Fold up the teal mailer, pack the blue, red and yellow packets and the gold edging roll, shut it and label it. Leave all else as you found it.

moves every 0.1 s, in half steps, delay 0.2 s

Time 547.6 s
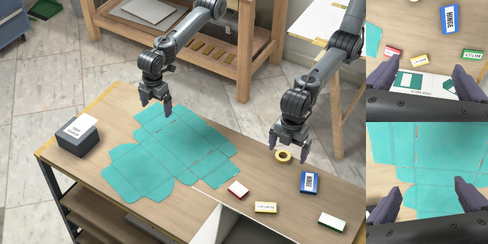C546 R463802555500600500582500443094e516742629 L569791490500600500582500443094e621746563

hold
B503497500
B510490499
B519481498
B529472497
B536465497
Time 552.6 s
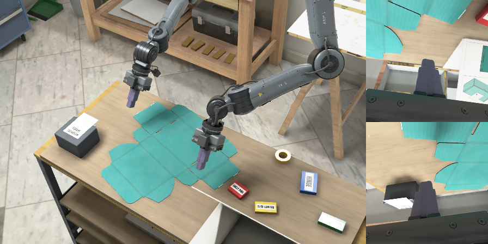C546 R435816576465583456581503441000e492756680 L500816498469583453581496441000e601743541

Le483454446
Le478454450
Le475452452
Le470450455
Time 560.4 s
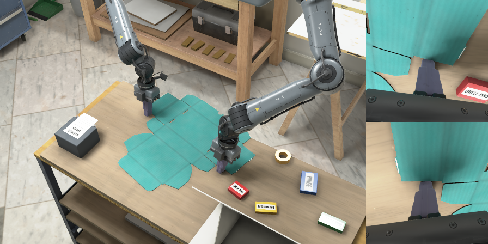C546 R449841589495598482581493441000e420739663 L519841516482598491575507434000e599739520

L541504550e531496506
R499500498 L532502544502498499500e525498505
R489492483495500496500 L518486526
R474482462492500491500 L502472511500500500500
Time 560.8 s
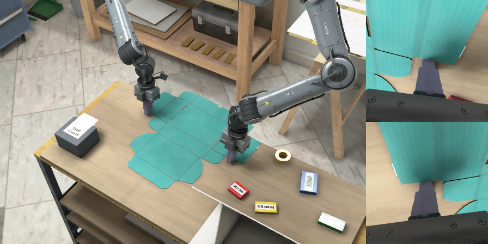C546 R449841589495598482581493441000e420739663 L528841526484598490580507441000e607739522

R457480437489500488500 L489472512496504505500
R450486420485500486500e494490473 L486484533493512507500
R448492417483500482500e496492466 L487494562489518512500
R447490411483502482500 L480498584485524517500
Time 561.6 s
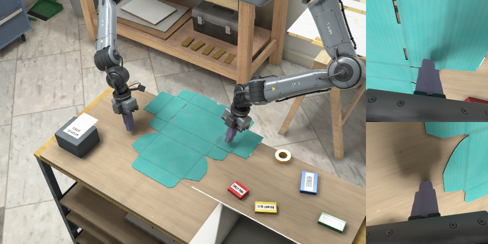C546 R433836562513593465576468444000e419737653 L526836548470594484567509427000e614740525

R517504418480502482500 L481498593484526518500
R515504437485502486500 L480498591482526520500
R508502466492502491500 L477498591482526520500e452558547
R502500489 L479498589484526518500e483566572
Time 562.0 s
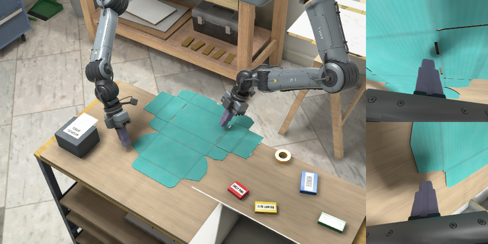C546 R432836543527584452569449449000e424741640 L522836568454587481550507414000e607746527

L484500579485522517500e506558576
L487500559487516513500e504542560
L491498530493508507500e500522532
hold
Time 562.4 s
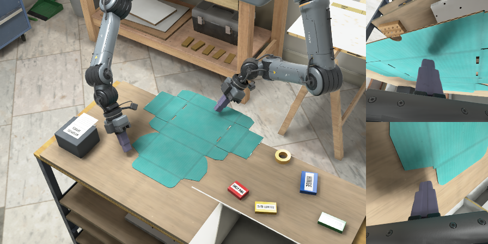C546 R433837538530581449567444451000e426742636 L517835588439577481532502405000e601758540

L499500498
hold
hold
hold
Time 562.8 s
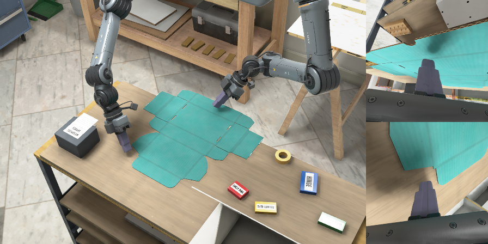C546 R433837538530581449567444451000e426742637 L516835592436575481529500404000e601761544

R514502493494498495500 L503510501
R528506488490498490500 L504520502
R522506493 L505524504
L504522502
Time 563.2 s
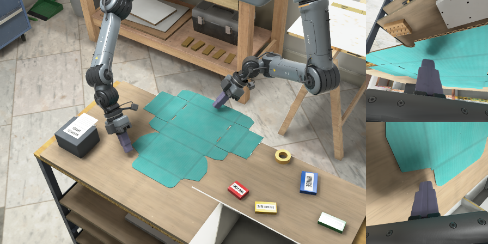C546 R435837537532578447566441453000e427742637 L517837592436575481529500404000e601761544

R499498498499500498500 L500520500
R502500496498500497500 L500518500
R513502491492500488500
R525502483485498478500
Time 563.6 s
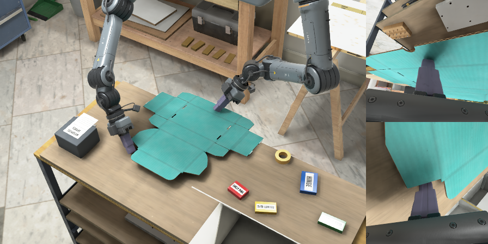C546 R437837536534576446564438454000e428743636 L517841592436575481529500404000e601762546

R531504479485498474500
R529504478485498474500
R518502488490500485500 L500492500
R505500497497500495500 L499482498
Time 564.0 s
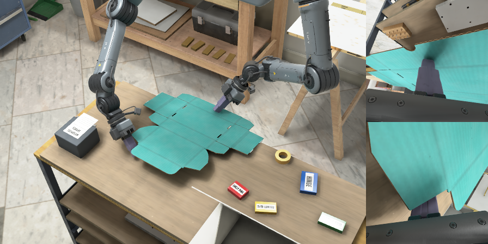C546 R442838532546564439554425461000e432746632 L517842592436575481529500404000e601762546

L493474497500498500500e496496491
L486470493500496500500e490498492
L465478485500492500500e480502499
L439490474500486500500e467508508
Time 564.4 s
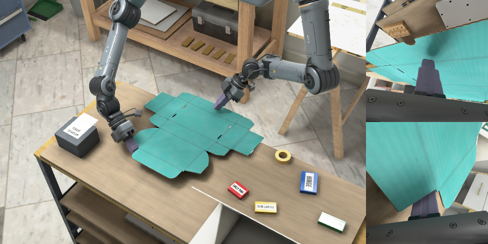C546 R444838531549560437550421464000e435747629 L516838592436575480530500405000e601762545

L416494465500480500500e453512513
L410496460500478500500e446514517
L426498466500480500500e455512516
L450502476500486500500
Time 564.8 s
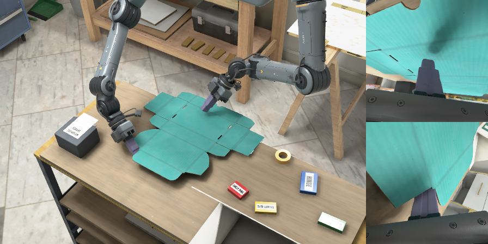C546 R444838531549560437550421464000e435747629 L502835585439575473541500409000e594763546

L473516489
L491528497
L500530500
L501526502
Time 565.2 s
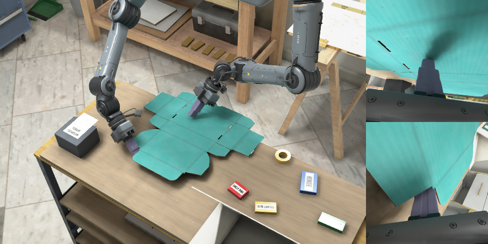C546 R443838531549560437550421464000e435747629 L492837581442575468549500413000e587765550

L503526501
hold
hold
R507474510503496501500
R513446520507492500500
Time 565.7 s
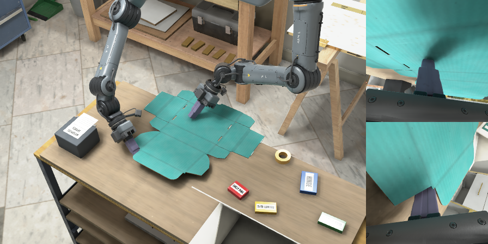C546 R444838531549560437550421464000e435747629 L492839581441574467549501413000e587766551

R521426531509488499500e448470552
R527418540509486499500
R534418550508488497500
R537424555507492496500
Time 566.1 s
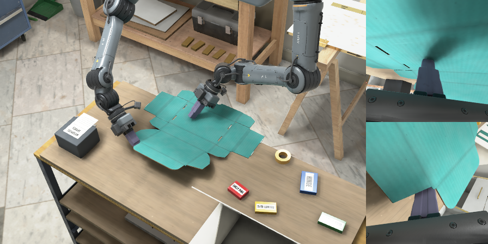C546 R446828535552563442552423463000e428743637 L492839581441574467549501413000e587766551

R544432562507492496500
R549442568505492497500
R552452573504492495500
R554462579505492494500e484480562
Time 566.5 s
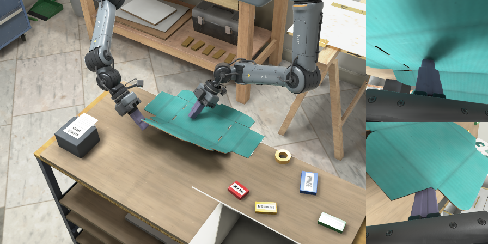C546 R453811546557565449553424463000e420738651 L492839581441574468549501413000e587766551

R555472581505492497500e487480559
R554482579503494498500e494486559
R548500571501496494500e500492553
R540522560
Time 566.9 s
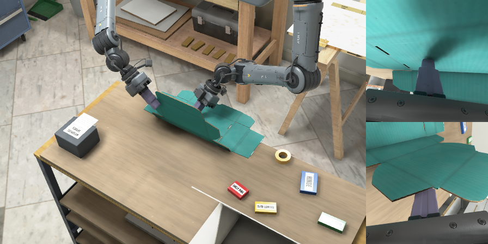C546 R465801561561565454554424463000e416734665 L492839581441574468549501413000e587766551

R535550551499498496500
R530564537
R522568526499500498500
R520572518
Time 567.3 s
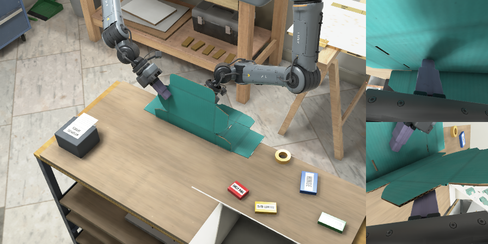C546 R474805574564563456552422465000e418734674 L492839581441574468549501413000e587766551

R515576512
R511574509
R510562510
R505542511
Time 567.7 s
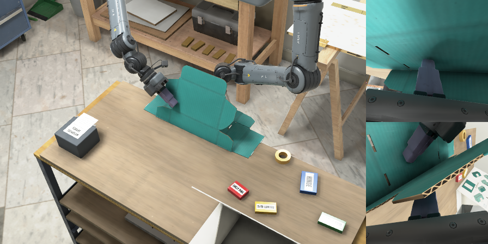C546 R478820578565562455551421465000e422740674 L492839581441574468549501413000e587766551

R502526511
R498516508
R479504502
R457498498
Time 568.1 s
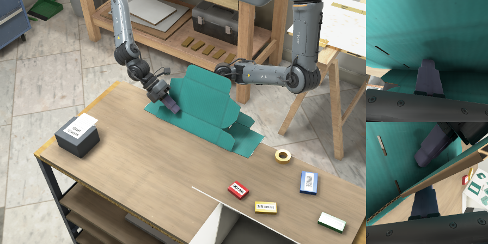C546 R480828579565561455550421466000e425744673 L492839581441574467549501413000e587766551

R437500504
R431502506
R433510502499502503500
R442520501499504506500
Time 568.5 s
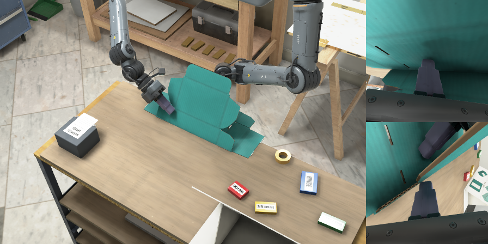C546 R472828579565562455551421465000e423742673 L492839581441574467549501413000e587766551

R455526494498510516500e497494502
R466530492500518524500
R480526499499518523500
R496516512498512518500
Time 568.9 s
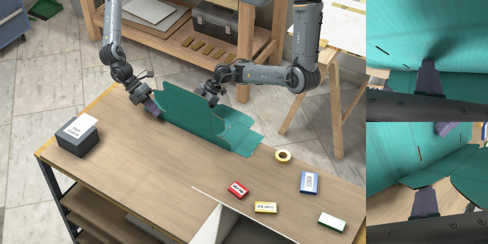C546 R460832578559565452554424464000e422741672 L492839581441574468549501413000e587766551

R514502531499508513500
R533492548498506508500
R549484544498506508500
R560476524497506507500
